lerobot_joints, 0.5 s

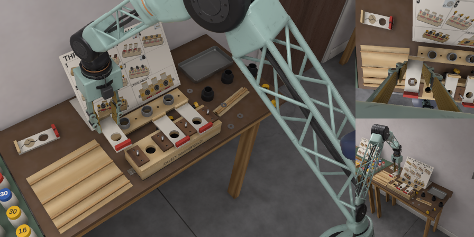R joints -18 42 91 0 46 21, 838 266 145, 1 1 -100, -5 -100 -1, 55. Torso joints 153. Camera 69 573 1117, 50 -40 -77, -61 -79 1
{"j1.pos": -18.1, "j2.pos": 42.3, "j3.pos": 90.7, "j4.pos": 0.4, "j5.pos": 46.1, "j6.pos": 20.5, "grip.pos": 31, "t1.pos": 152.8}

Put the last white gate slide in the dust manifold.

{"j1.pos": -14.4, "j2.pos": 37.4, "j3.pos": 103.8, "j4.pos": 0.0, "j5.pos": 38.6, "j6.pos": 15.4, "grip.pos": 26, "t1.pos": 152.7}
